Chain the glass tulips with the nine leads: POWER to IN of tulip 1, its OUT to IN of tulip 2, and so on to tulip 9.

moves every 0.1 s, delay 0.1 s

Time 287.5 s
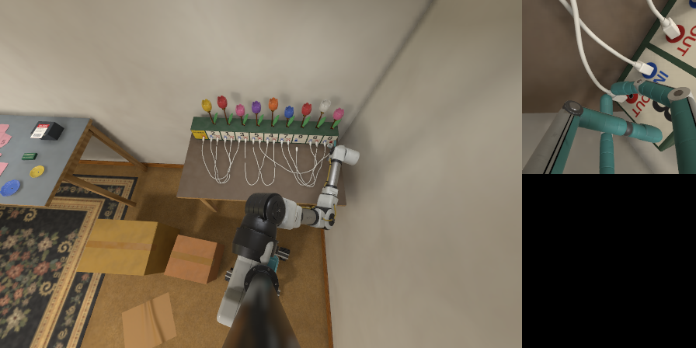C567 R615778420503576564503436576035t500554654i508505698m492501697e566725292 E428566

hold
R500499499501495500500
R501499499503491500500
R503499499504487500500
R502499499504486500500
R501498500503489500500
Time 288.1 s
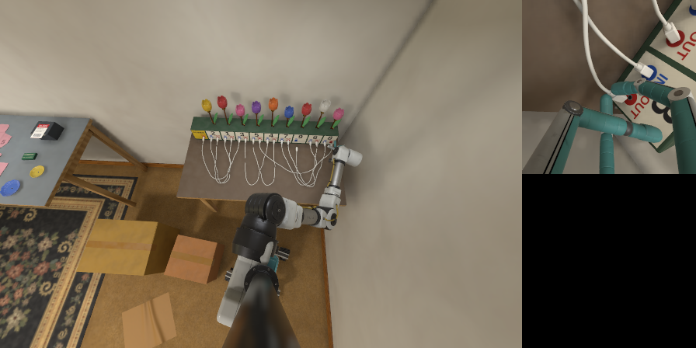C567 R615778419497575566496434575035t500554654i508505698m492501697e568723292 E428566

hold
hold
hold
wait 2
R499499500
R499499501
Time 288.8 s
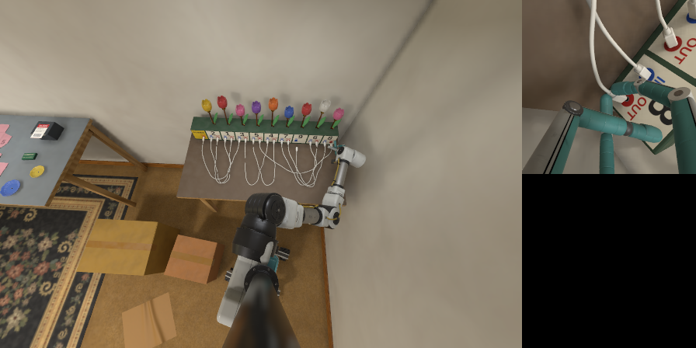C567 R615778420492573567491432573035t500554654i508505698m492501697e570721293 E428566

hold
R499498502
R499498503
R499498503
R499498503
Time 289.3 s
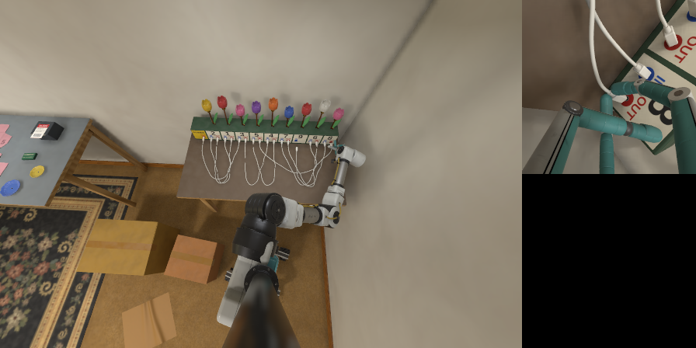C567 R615778421492573567491432573035t500554654i508505698m492501697e570721294 E428566

R499498503
R499498504
R499498504
hold
hold
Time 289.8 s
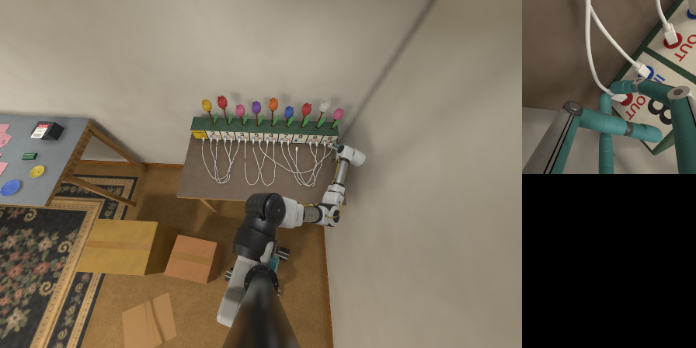C567 R616778422492573567491432573034t500554654i509503697m492499697e570720295 E428566

hold
R498498503
R498497504
R498497506
R498497507
R498497506
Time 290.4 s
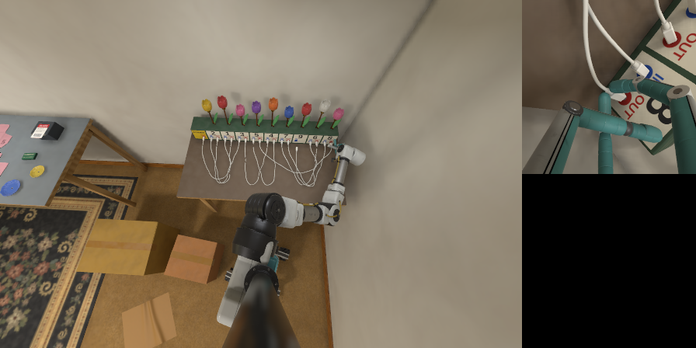C566 R616778423492574567491432573034t500554654i510501697m493498696e570720296 E428566

hold
hold
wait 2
R498498504
R498497508
R498496513
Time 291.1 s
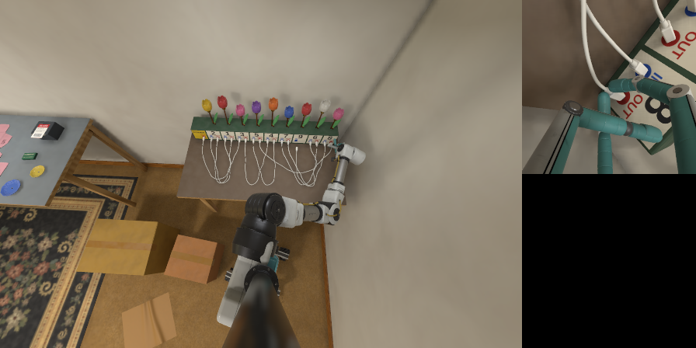C566 R616778424492574567491432573035t500554654i510500697m493497696e571720298 E428566

R498495518
R497494520
R497495518i487508499m508508500
R497497512i487512500m506507500
R498500499i485512500m509507499
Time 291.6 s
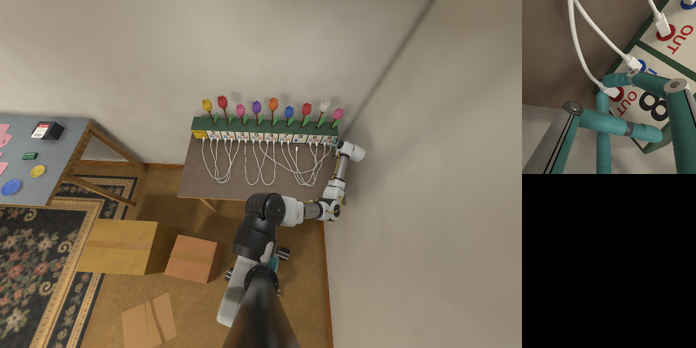C566 R616777428491574567491433574039t500554654i513490694m493494695e571718302 E428566

R499503487
R499504485i485511499
Ri485506497m512500496
hold
hold
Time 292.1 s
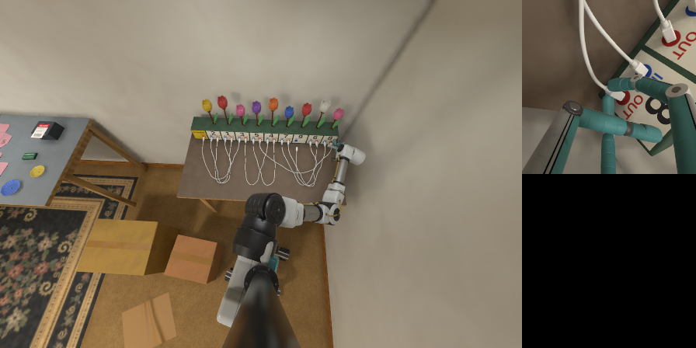C566 R616778423492573567491432573035t500554654i510498697m492503698e571720297 E428566

hold
hold
hold
R498497497
R498497496
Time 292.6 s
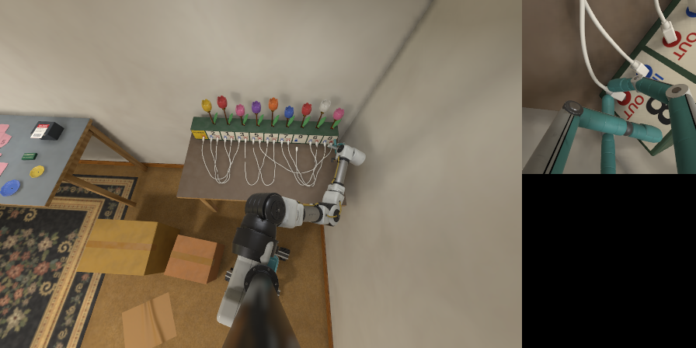C567 R615778422492573567491432573035t500554654i510499697m492503698e570720295 E428566

hold
R499498497
hold
hold
hold
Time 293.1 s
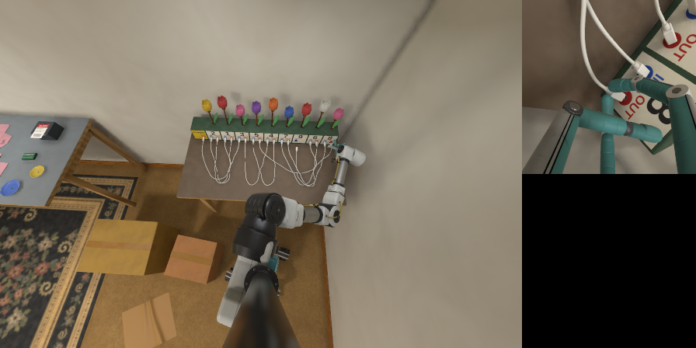C567 R615778422492573567491432573035t500554654i510500697m492502697e570720294 E428566

hold
R499497502
R499497504
R499496506
R498496506500501499500
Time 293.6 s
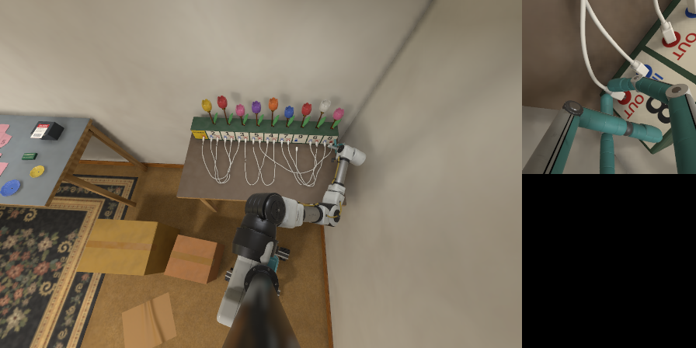C567 R616778422492573567491432573035t500554654i510499697m492501697e571720295 E428566

R497496506500505499500
R496497505500510499500
R496498504501514500500
R496498504501515500500
R497498504501511500500
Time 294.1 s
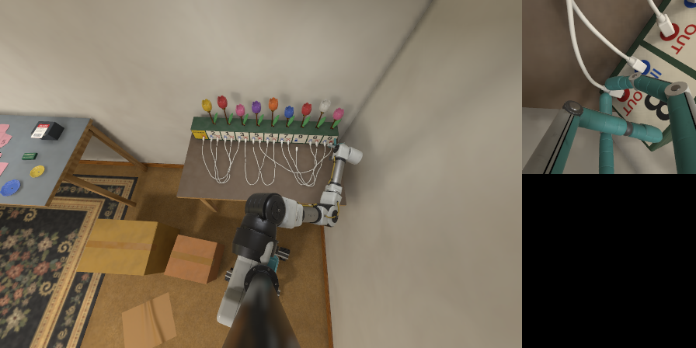C566 R616777424499574567498433574035t500554654i511495696m493499696e569722296 E428566

hold
hold
hold
hold
R498498506
R498498508
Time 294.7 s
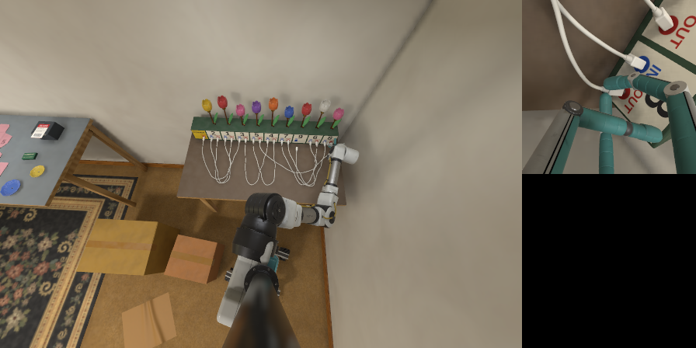C566 R616777424504574568503432574036t500554654i510494695m493499696e567724295 E428566

R498497511
R498497512
hold
R498498509m511502498
Ri488512500m510503498
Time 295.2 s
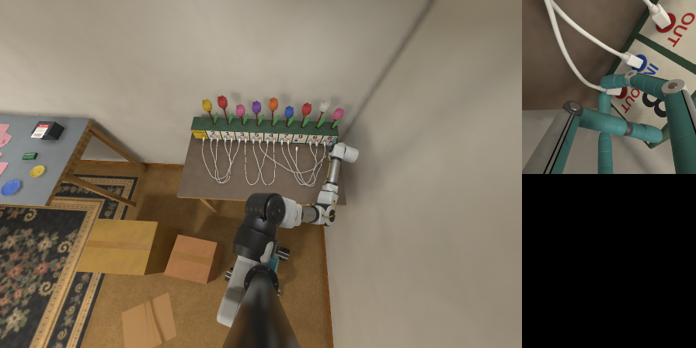C566 R616777427504574567503433574038t500554654i510489694m493497695e567724298 E428566

hold
hold
R498498510i490513501m510502498e497501511
R498497513i490514501
R498497516
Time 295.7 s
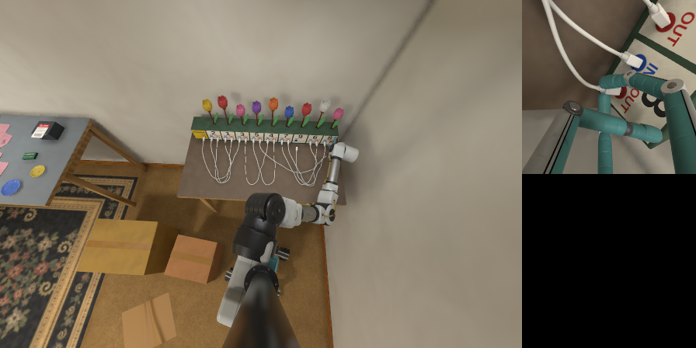C566 R616777427504574567503433574038t500554654i510488694m493497695e567724299 E428566

R498496516
R498496515
hold
hold
Rt500500499
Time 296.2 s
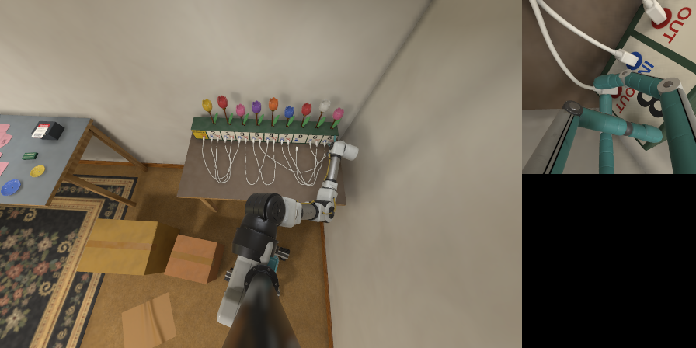C566 R616777430504574567504433574039t500554655i507483691m494499696e567724302 E428566

hold
Rt500499499
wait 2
R498499501t500501501
R498500493
R498502485
R498502481
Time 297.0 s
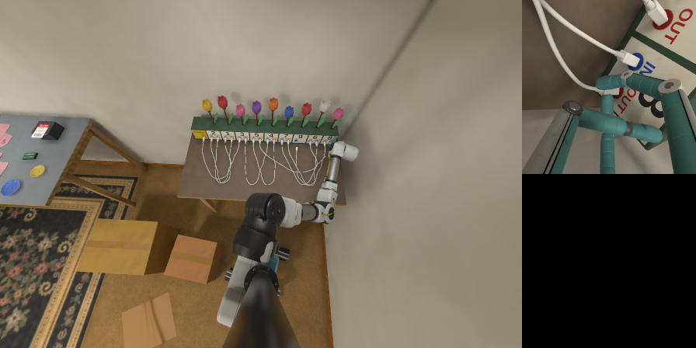C566 R616777429504574567504433574038t500553654i507485692m494501696e567724300 E428566

R498501484i492512501m510494496
Ri490505498m511490495
R499499493i490497496m509493496
Ri494501498m508497497
hold
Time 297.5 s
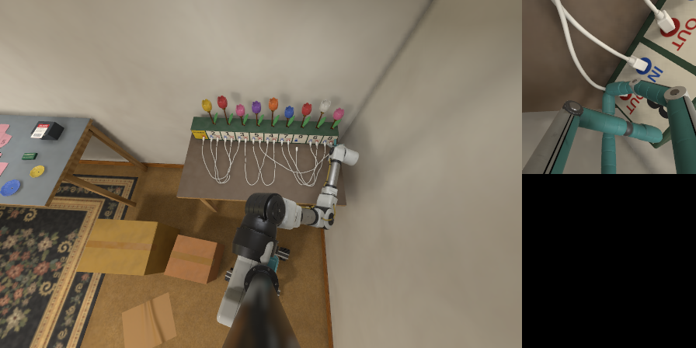C567 R616777422504573568503432573029t500554654i505499696m497501696e566725293 E428566

hold
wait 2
Ri503505504m493503503
Ri509509504m487506503
hold
Ri508505501
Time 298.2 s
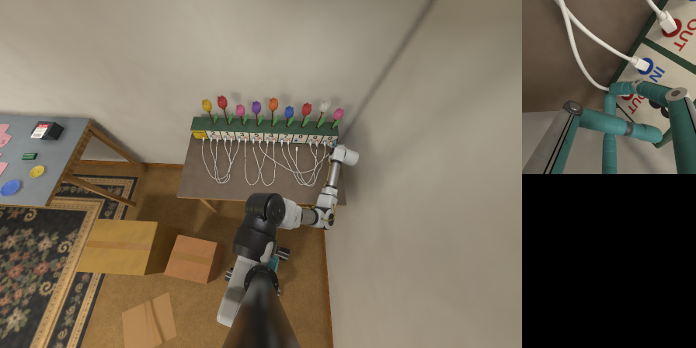C567 R616778422504573568503432573036t500554654i509505699m492505699e566725292 E428566

Ri505503500
Ri501501500
Ri499499500
hold
hold
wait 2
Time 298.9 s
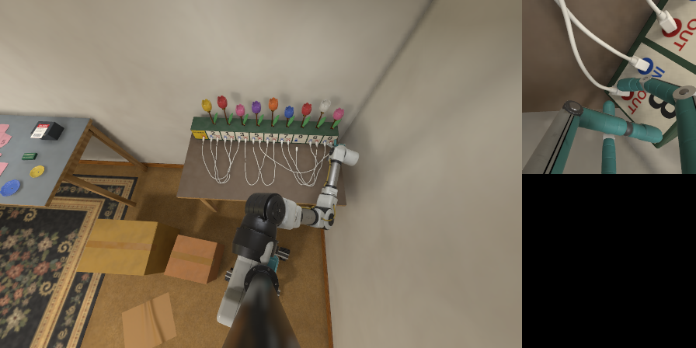C567 R616778422504573568503432573047t500554654i515509700m484509699e566725292 E428566

R498498501
hold
hold
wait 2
R494487495
R485478491499501500500
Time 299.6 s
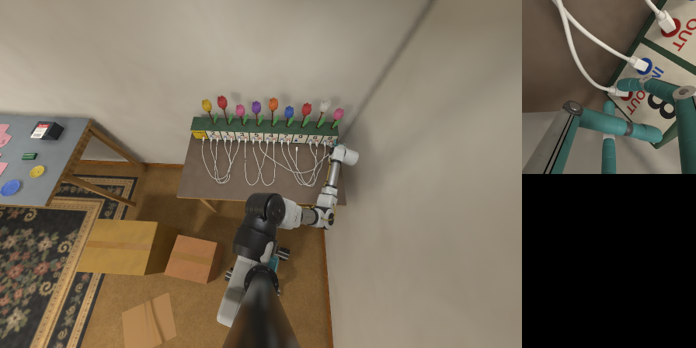C567 R615778422504573568503432573047t500554654i515509700m484509699e566725293 E428566

R466477490499502500500
R446484491
R431492495499502500500
R424497496498502501500e467527493
R423498497498502501500
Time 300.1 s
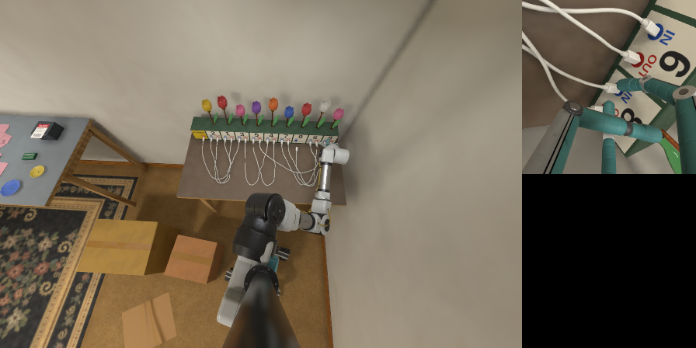C567 R599772419506574567505433574047t500554654i515509700m484509699e561730286 E428566

R423498497498502501500
R423498497499502500500
R425498497499502500500
R432498497499502500500
R444498497
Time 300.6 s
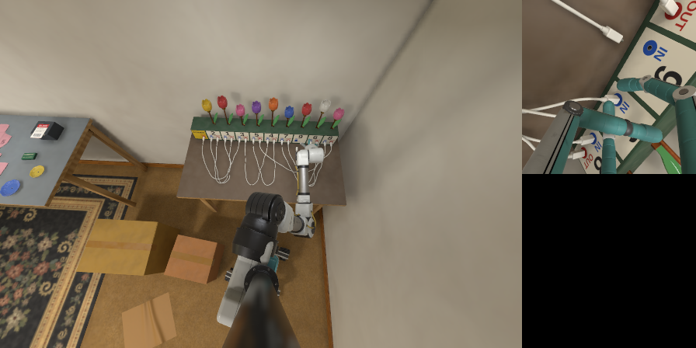C567 R569772418507576565508435576047t500554654i515509700m484509699e547740284 E428566

R463498498
hold
hold
hold
hold
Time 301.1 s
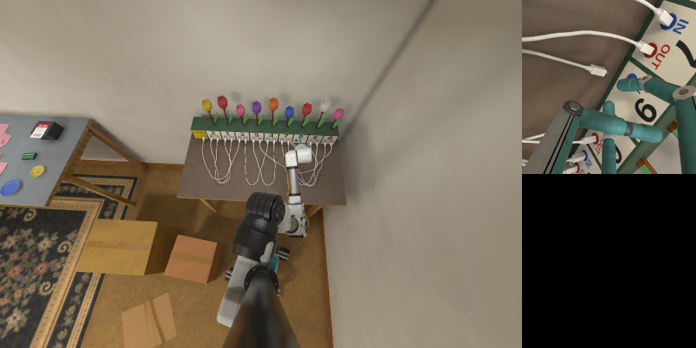C567 R557771418508576564508435576047t500554654i515509700m484509699e540744284 E428566

hold
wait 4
R499509499
R500519499
R499530499499500501500
R500533499
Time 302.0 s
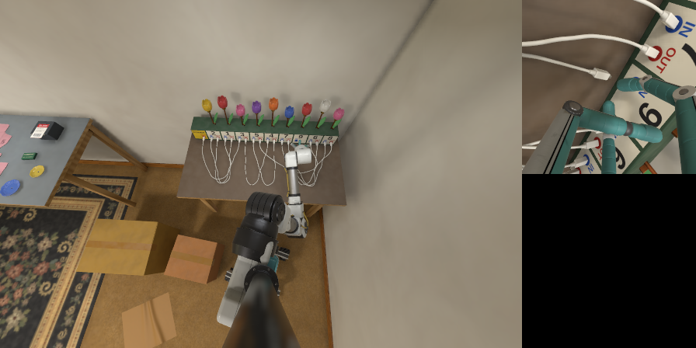C567 R557775417507576564508436576047t500554654i515509700m484509699e539744283 E428566

R499531499
R499527499
R499517499
hold
hold
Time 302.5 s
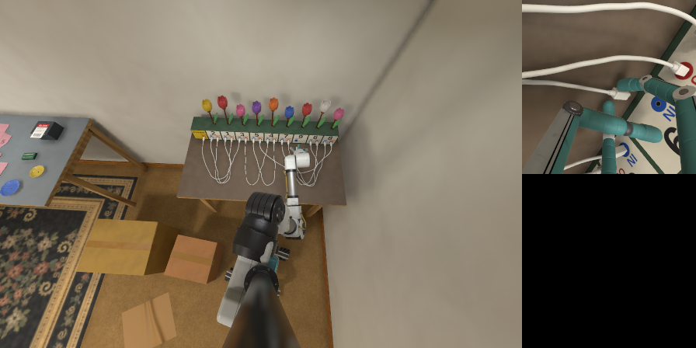C567 R557786417507577563509436576047t500554654i515509700m484509699e537745282 E428566

hold
R499499499
hold
Ri492495498m508496499
hold
Ri492495498m508496498
Ri491495497m509494497
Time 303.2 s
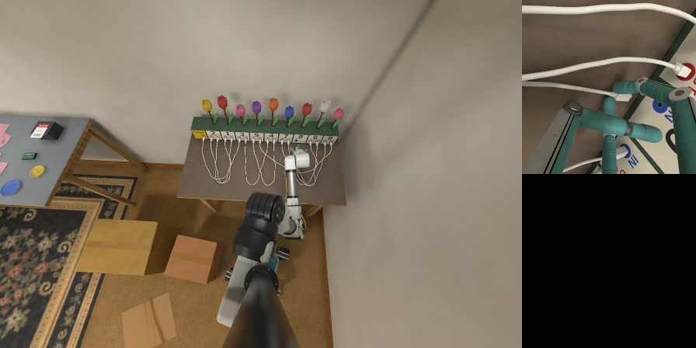C567 R557787418507577564509436576038t500554654i509506698m490506699e536745282 E428566

Ri491494496m509493496
hold
hold
Ri490496496m509495496
Ri490497497
Ri489498497m510497497
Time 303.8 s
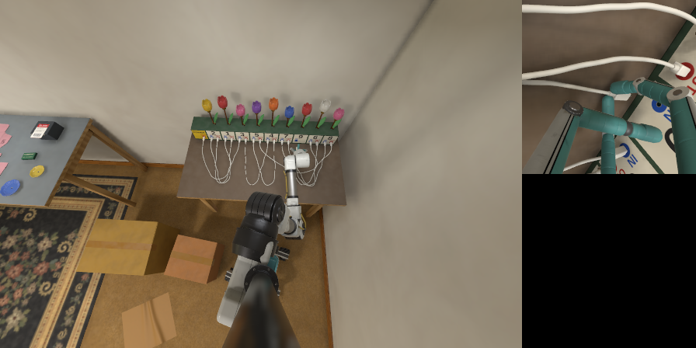C567 R557786418507577564509436576035t500554654i509503698m492504698e536745282 E428566

Ri489499497
Rm510497496
hold
hold
R499489500500498500500
R499478501500496499500
